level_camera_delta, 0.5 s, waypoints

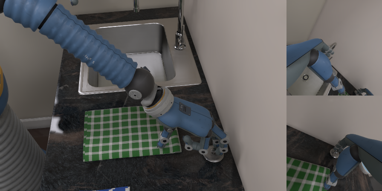R 114 835 645, 2 100 -1, 99 -2 -12, 154, tips 26 -18 196, 41 161 200, 11 168 199, -19 64 107. L -208 521 1115, 68 39 -62, -67 -3 -74, 154, tips 26 17 196, 37 -167 199, 7 -168 200, -22 -169 194. Camera 1789, -3 69 73, 100 5 0

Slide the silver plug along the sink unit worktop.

R508500499500500501497t500500500i499489503m500500500r500500500 L500500500500500500500
